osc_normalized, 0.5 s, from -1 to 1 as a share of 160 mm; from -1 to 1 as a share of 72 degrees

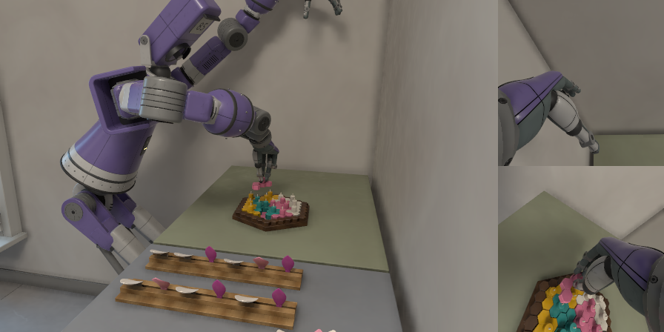R 455 -136 894, 0 0 -100, 33 94 0, 8, tips 15 36 124, 24 59 125, 7 58 126, -10 41 59. L 634 136 1399, 22 -21 -95, -96 -22 -17, 96, tips 15 12 123, 21 -106 124, 4 -106 125, -13 -107 122. Base. Camera 508 -1271 1251, -8 96 -27, 100 9 1

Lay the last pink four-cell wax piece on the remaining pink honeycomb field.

[0.055, -0.552, 0.002, 0.006, -0.002, 0.508, 1.00, 0.000, 0.000, 0.000, 0.000, 0.000, 0.000, 0.000, 0.000, 0.000, 0.000, 0.000, 0.000, 0.000, 0.000, 0.000, 0.000, 0.000, 0.000, -1.00, 0.000, 0.000, 0.000, 0.000, 0.000, 0.000, 0.000, 0.000, 0.000, 0.000, 0.000, 0.000, 0.000, 0.000, 0.000]
